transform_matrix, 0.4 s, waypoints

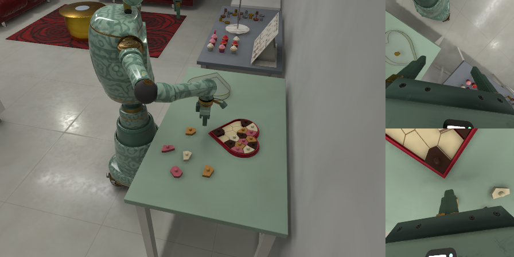R 375 -443 951, -1 1 -100, -27 -96 0, 0. L 334 300 1220, 0 0 -100, 0 100 0, 110. Base. Camera 149 -1448 1842, 12 73 -67, 99 -16 1
right matrix: 0.963 -0.271 -0.007 0.375 -0.271 -0.963 0.007 -0.443 -0.008 -0.005 -1.000 0.951; gripper: 0.000
left matrix: -1.000 0.000 0.002 0.334 0.000 1.000 0.001 0.300 -0.002 0.001 -1.000 1.220; gripper: 0.110
base: 0.000 0.000 0.000

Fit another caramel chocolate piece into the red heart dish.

right matrix: 0.963 -0.271 -0.010 0.309 -0.271 -0.963 0.005 -0.410 -0.011 -0.002 -1.000 0.952; gripper: 0.038
